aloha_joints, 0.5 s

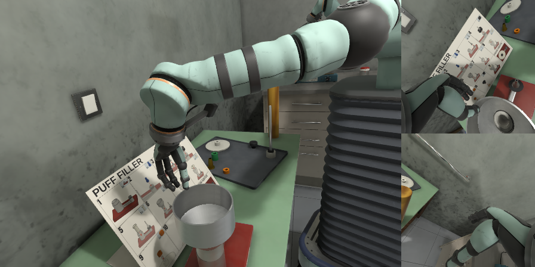R joints 41 64 -20 143 102 -129 112, 377 -222 398, 0 0 -100, 100 0 0, 81, tips 13 -10 103, 18 89 104, 3 90 105. L joints -10 76 13 56 115 -80 -19, 259 729 226, -31 0 -95, -95 -3 31, 22, tips 13 -23 104, 18 -57 105, 4 -56 105. Torso joints 316. Base. Camera -59 957 489, 66 -65 -38, -73 -67 -13
[-0.178, 1.334, 0.222, 0.971, 1.999, -1.395, -0.329, 0.27, 0.013, -0.023, 0.104, 0.018, -0.057, 0.105, 0.004, -0.056, 0.105, 0.719, 1.110, -0.354, 2.494, 1.785, -2.254, 1.957, 1.00, 0.013, -0.010, 0.103, 0.018, 0.089, 0.104, 0.003, 0.090, 0.105, 0.316, 0.000, 0.000, 0.000]

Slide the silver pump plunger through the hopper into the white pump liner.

[-0.346, 1.332, 0.271, 1.442, 1.935, -1.281, -0.183, 0.36, 0.013, -0.018, 0.104, 0.018, -0.060, 0.105, 0.004, -0.061, 0.105, 0.720, 1.109, -0.356, 2.493, 1.784, -2.255, 1.958, 1.00, 0.013, -0.010, 0.103, 0.018, 0.089, 0.104, 0.003, 0.090, 0.105, 0.316, 0.000, 0.000, 0.000]
